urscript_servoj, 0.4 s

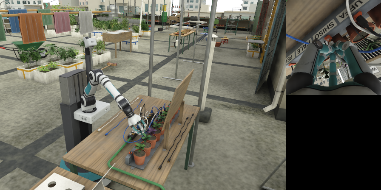R joints 26 28 83 28 42 -43, 737 -239 110, 57 7 -82, 82 0 57, 4, tips 0 -7 138, 10 -5 145, 11 6 143, -8 8 143, -9 -3 145. Torso joints 480. Base. Camera 1269 -1428 983, -38 83 -40, 91 42 3
servoj([0.4492, 0.4804, 1.4505, 0.4844, 0.7331, -0.7565])
rq_move(248)
set_thumb([0.000, -0.007, 0.138])
set_index([0.010, -0.005, 0.145])
set_middle([0.011, 0.006, 0.143])
set_ring([-0.008, 0.008, 0.143])
set_little([-0.009, -0.003, 0.145])
set_torso([0.480])
set_base([0.000, 0.000, 0.0000])

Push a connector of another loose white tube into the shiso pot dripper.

servoj([0.4477, 0.4972, 1.4633, 0.4974, 0.7067, -0.7737])
rq_move(205)
set_thumb([0.000, 0.013, 0.120])
set_index([-0.033, 0.010, 0.094])
set_middle([-0.017, -0.024, 0.099])
set_ring([0.017, -0.023, 0.100])
set_little([0.033, 0.012, 0.093])
